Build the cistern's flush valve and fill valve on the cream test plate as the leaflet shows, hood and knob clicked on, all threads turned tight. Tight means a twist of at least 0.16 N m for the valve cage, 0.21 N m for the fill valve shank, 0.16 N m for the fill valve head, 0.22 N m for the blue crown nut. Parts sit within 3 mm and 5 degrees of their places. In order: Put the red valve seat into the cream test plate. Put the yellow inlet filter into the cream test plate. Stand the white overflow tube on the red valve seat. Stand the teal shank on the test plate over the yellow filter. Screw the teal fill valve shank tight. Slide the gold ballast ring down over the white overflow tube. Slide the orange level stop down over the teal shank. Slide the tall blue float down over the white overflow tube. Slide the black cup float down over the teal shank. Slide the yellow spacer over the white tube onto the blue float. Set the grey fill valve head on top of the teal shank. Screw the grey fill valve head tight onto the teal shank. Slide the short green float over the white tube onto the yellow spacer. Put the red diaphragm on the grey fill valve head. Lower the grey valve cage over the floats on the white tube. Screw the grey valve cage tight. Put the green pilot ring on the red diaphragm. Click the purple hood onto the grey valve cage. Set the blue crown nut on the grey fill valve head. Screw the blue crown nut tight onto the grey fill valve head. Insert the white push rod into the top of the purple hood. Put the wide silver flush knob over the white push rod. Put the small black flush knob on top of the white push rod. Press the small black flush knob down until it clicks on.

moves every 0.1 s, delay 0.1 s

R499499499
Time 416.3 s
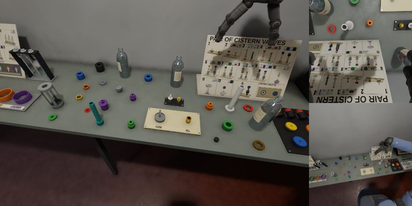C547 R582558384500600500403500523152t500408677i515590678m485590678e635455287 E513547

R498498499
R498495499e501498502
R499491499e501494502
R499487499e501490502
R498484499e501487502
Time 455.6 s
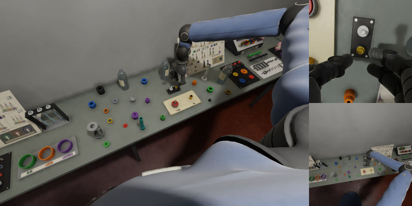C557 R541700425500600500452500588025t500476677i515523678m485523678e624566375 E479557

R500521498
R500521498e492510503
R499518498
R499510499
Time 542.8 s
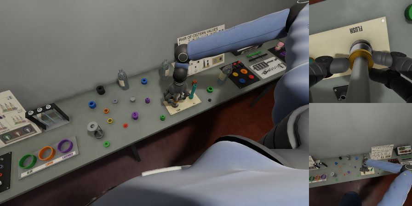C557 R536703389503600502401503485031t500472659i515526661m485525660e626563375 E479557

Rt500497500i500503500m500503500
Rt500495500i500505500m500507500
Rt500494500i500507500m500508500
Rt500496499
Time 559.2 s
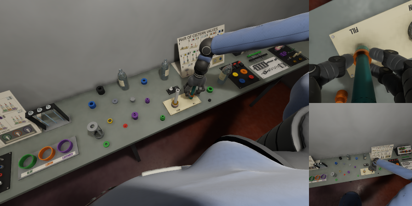C557 R566704403501600501400501499024t500477677i515524678m485521678e645557361 E479557

hold
Rt500505498i500495499m500496499
Rt500502500i500498500m500499500
Rt500499500i500501500m500501500
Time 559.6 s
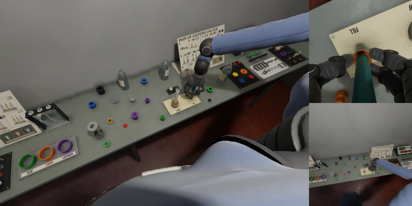C557 R566704403501600501400501499024t500477676i515524678m485522678e645557361 E479557

Rt500498500i500502500m500502500
Rt500497500i500503500m500503500
Rt500496500i500504500m500504500
Rt500494500i500506500m500507500
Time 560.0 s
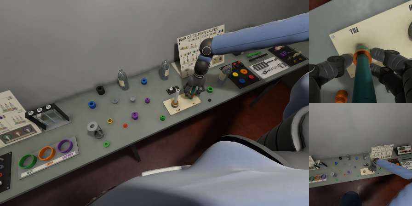C557 R566704403501600501400501499028t500474677i515526678m485524678e645557361 E479557

Ri500503500
hold
hold
hold
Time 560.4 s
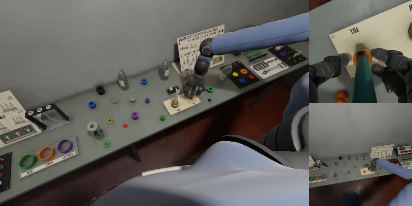C557 R566704403501600501400501499039t500469677i515531678m485530678e645557361 E479557

hold
R499493498t500493500i500506500m500506500e499496501
R499486498
R499474499m500505500
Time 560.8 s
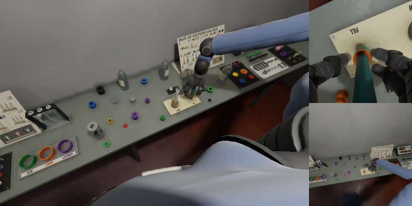C557 R566703403501600501400501499043t500467677i515532678m485532678e645556361 E479557

R499465498
R498456499
R497451499e508483493
R490452499e503483497
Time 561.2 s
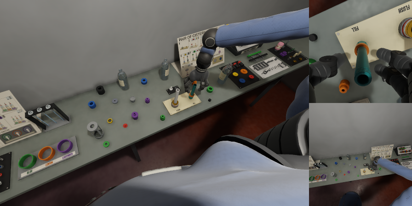C557 R566689403501600501400501499053t500461677i515537678m485537678e649551358 E479557

R480457497e494485505
R466466496e482489516
R454475496e472489525
R445486496
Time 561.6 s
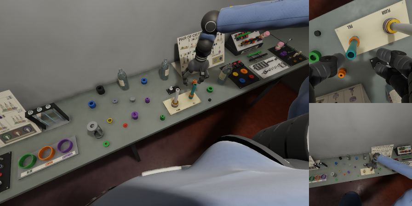C557 R558671402501600501400501499053t500461677i515537678m485537678e647544360 E479557

R441496494
R439503493e454501533
R440507493e451504531
R440509494e450506529
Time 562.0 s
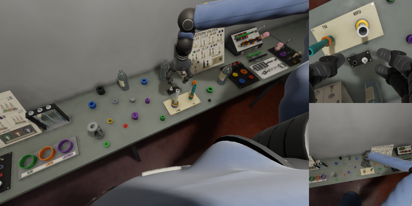C557 R533669400501600501400501499053t500461677i515537678m485537678e628543374 E479557

R440510494e447508527
R439511493e446510524
R440513493
R440512494e446514518
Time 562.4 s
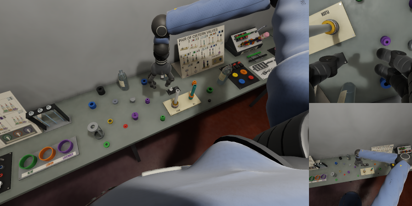C557 R506674398502600501400502499053t500461677i515537678m485537678e603545387 E479557

R438511494e443511517
R440513493500500501500e445514512
R441513493e446516509
R440511495e443513507
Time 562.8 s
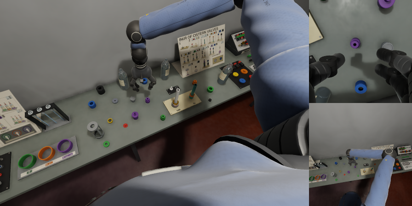C557 R480680395501600500400501499053t500461677i515537678m485537678e577550394 E479557

R439513494e442514504
R440512494e444516501
R440511494e444514498
R441514494e444517495
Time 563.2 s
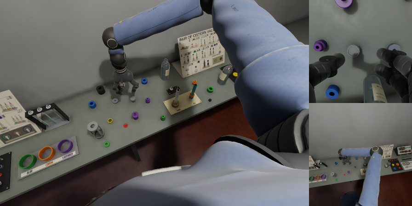C557 R454685393501600500400501499053t500461677i515537678m485537678e551555395 E479557

R440512494e444516492
R440513494e444517489
R440512494e445515487
R440511495e445514484
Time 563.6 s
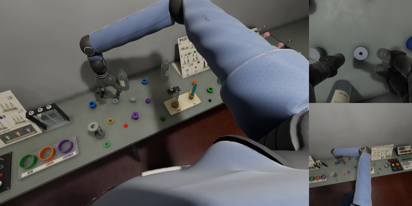C557 R427693390501600499400501499053t500461677i515537678m485537678e525563392 E479557

R441511494e444515480
R446509495e448512478
R455510495501499501500e457512480
R469507497e470510485
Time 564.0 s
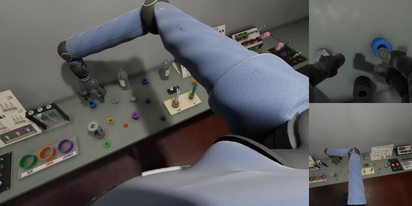C557 R403698388501600499400501500053t500461677i515537678m485537678e501568383 E479557

R481504498501500501500
R491500499
hold
hold
